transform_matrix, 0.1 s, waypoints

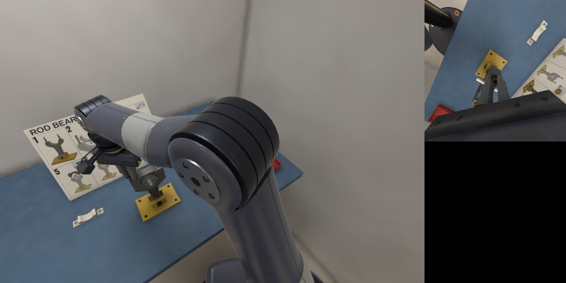R 338 419 219, -1 -1 -100, 7 100 -1, 12. Base. Head 2 45. Camera 21 159 692, 70 3 -71, 4 -100 0
matrix: -0.997 0.071 -0.006 0.338 0.071 0.997 -0.005 0.419 0.006 -0.006 -1.000 0.219; gripper: 0.012
base: 0.000 0.000 0.000
head: 0.041 0.790

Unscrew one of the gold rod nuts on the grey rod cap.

matrix: -0.875 -0.485 -0.004 0.339 -0.485 0.875 -0.008 0.419 0.008 -0.005 -1.000 0.219; gripper: 0.009
base: 0.001 0.001 0.000
head: 0.053 0.790
